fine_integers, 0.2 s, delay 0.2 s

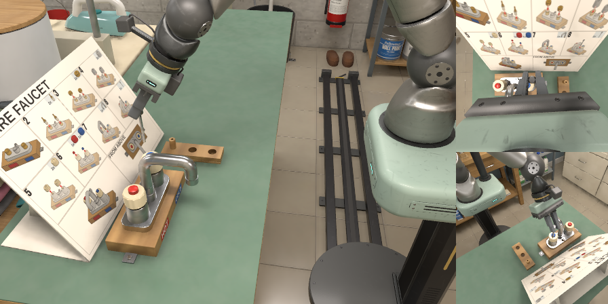R 627 198 216, 53 2 -85, 5 -100 0, 14. Camera 334 832 644, 14 -77 -62, -99 -17 -1
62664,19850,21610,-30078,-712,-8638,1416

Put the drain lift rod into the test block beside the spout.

63152,26539,19429,-30186,8,-8781,0
